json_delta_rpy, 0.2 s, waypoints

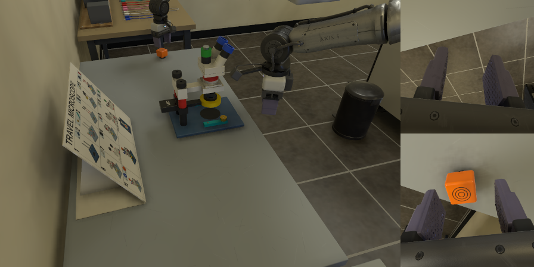R 437 -440 94, -1 0 -100, 81 59 0, 60. L 280 410 233, 0 0 -100, -45 -89 0, 44. Base. Camera 645 1016 694, -21 -74 -64, -96 27 -1

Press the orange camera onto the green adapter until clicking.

{"right": {"position": {"x": 8.2, "y": -35.9, "z": -19.8}, "rotation": {"roll": -0.1, "pitch": -0.8, "yaw": -3.3}}, "left": {"position": {"x": 0.6, "y": -0.4, "z": -0.7}}}
